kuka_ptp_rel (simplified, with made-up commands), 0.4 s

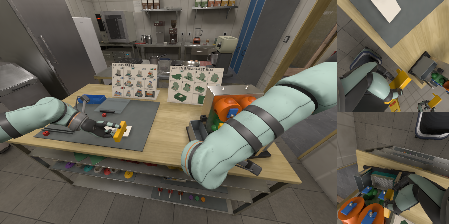R joints 123 44 -105 139 121 -130 24, 394 -190 233, 77 -64 -1, -1 0 -100, 12, tips 13 23 104, 13 57 105, 6 38 52. L joints 54 90 -47 113 161 -67 129, 429 191 237, 0 -100 0, 0 0 100, 12, tips 13 -22 104, 13 -56 105, 6 -38 52. Torso joints 235. Base. Camera 153 -2 551, 78 3 -63, 3 -100 -1

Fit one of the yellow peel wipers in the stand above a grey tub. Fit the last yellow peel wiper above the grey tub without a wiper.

R: PTP_REL {A1 -0.46, A2 1.83, A3 -0.31, A4 1.66, A5 -1.14, A6 -0.01, A7 0.24}
R: GRIP(0.0)
L: PTP_REL {A1 1.15, A2 -0.34, A3 -0.25, A4 1.38, A5 -1.69, A6 1.05, A7 1.96}
L: GRIP(0.0)
SET_base({forward -3.1, left -21.7, turn_left 0.37})
